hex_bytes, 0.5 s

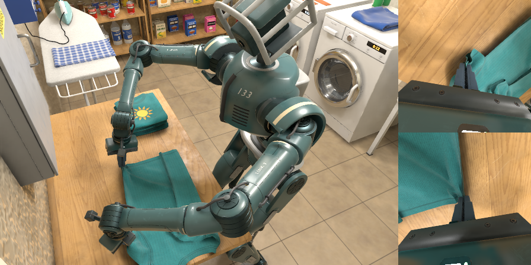R -307 892 795, -17 98 -8, -90 -18 -39, 2. L -234 874 467, -8 96 26, 57 -17 81, 3. Base. Camera 928, 0 68 74, 100 0 0

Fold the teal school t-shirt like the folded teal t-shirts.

8057997936FB802800FDF79D9216FB7AB8D89C9FBB800800800
